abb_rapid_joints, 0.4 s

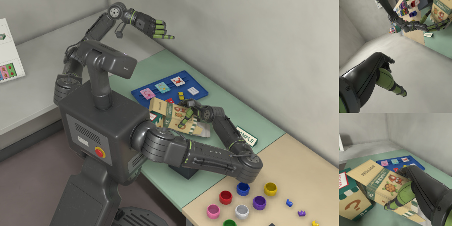R joints 57 53 -74 115 90 -32 22, 405 -38 93, -28 59 -75, 81 57 15, 96, tips 15 -11 123, 21 103 125, 4 100 126, -13 98 121, -29 106 101. L joints 68 43 -29 102 107 -65 -98, 519 113 405, 80 -52 -31, 54 84 1, 66, tips 15 10 124, 15 -99 126, 6 -43 75, -10 -40 66, -21 -39 60. Torso joints 364. Base. Camera -682 -845 1396, 57 45 -69, 61 -79 -2
T_ROB_R: MoveAbsJ [56.6,53.2,-73.5,114.5,90.2,-31.6,21.9], vmax, fine, tool0;
T_ROB_R: g_MoveTo 96.0;
T_ROB_R: Set_thumb [14.7,-11.4,122.5];
T_ROB_R: Set_index [21.0,102.8,124.7];
T_ROB_R: Set_middle [3.8,100.0,125.5];
T_ROB_R: Set_ring [-12.8,97.9,121.3];
T_ROB_R: Set_little [-28.6,106.2,101.0];
T_ROB_L: MoveAbsJ [68.3,43.4,-29.1,102.4,107.3,-65.4,-98.1], vmax, fine, tool0;
T_ROB_L: g_MoveTo 66.4;
T_ROB_L: Set_thumb [14.9,10.2,123.6];
T_ROB_L: Set_index [14.8,-98.9,125.7];
T_ROB_L: Set_middle [6.3,-43.4,74.6];
T_ROB_L: Set_ring [-9.9,-40.2,66.0];
T_ROB_L: Set_little [-21.5,-38.9,59.6];
Set_torso [363.9];
Set_base [0.0,0.0,0.0];

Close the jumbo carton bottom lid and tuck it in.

T_ROB_R: MoveAbsJ [58.9,54.0,-71.7,115.2,92.6,-34.4,22.6], vmax, fine, tool0;
T_ROB_R: g_MoveTo 83.1;
T_ROB_R: Set_thumb [12.4,-6.3,123.5];
T_ROB_R: Set_index [20.5,89.2,127.5];
T_ROB_R: Set_middle [4.0,93.9,125.7];
T_ROB_R: Set_ring [-12.7,93.3,121.8];
T_ROB_R: Set_little [-28.6,104.7,101.8];
T_ROB_L: g_MoveTo 66.5;
T_ROB_L: Set_thumb [14.9,10.5,123.5];
T_ROB_L: Set_index [14.8,-103.2,124.1];
T_ROB_L: Set_middle [6.3,-43.4,74.5];
T_ROB_L: Set_ring [-10.0,-40.1,65.6];
T_ROB_L: Set_little [-20.8,-39.4,59.0];
